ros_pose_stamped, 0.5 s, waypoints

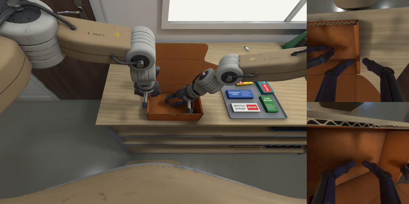R 419 -88 843, 15 46 -87, 2 88 47, 18, tips 0 -16 144, 0 19 146. L 424 22 909, 30 -2 -95, 2 100 -2, 20, tips 0 19 146, 0 -18 146. Base. Head 0 58. Camera 84 -1 1401, 52 0 -85, 0 -100 0
right_pose: {position: {x: 0.4194, y: -0.0880, z: 0.8431}, orientation: {x: 0.029, y: 0.968, z: 0.241, w: 0.071}}
right_gripper: {position: 0.0178}
right_thumb: {thumb_x: 0.0000, thumb_y: -0.0157, thumb_z: 0.1439}
right_index: {index_x: 0.0000, index_y: 0.0187, index_z: 0.1464}
left_pose: {position: {x: 0.4237, y: 0.0219, z: 0.9088}, orientation: {x: 0.007, y: 0.989, z: -0.010, w: 0.150}}
left_gripper: {position: 0.0204}
left_thumb: {thumb_x: 0.0000, thumb_y: 0.0194, thumb_z: 0.1462}
left_index: {index_x: 0.0000, index_y: -0.0176, index_z: 0.1464}
base: {forward: 0.0000, left: 0.0000, turn_left: 0.000}
head: {pan: 0.001, tilt: 1.019}

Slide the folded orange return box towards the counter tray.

right_pose: {position: {x: 0.4200, y: -0.0903, z: 0.8341}, orientation: {x: 0.028, y: 0.969, z: 0.238, w: 0.068}}
right_gripper: {position: 0.0427}
right_thumb: {thumb_x: 0.0000, thumb_y: -0.0407, thumb_z: 0.1499}
right_index: {index_x: 0.0000, index_y: 0.0187, index_z: 0.1467}
left_pose: {position: {x: 0.4417, y: 0.0832, z: 0.9331}, orientation: {x: 0.003, y: 0.973, z: -0.223, w: 0.055}}
left_gripper: {position: 0.0209}
left_thumb: {thumb_x: 0.0000, thumb_y: 0.0193, thumb_z: 0.1463}
left_index: {index_x: 0.0000, index_y: -0.0181, index_z: 0.1466}
base: {forward: 0.0001, left: 0.0006, turn_left: 0.000}
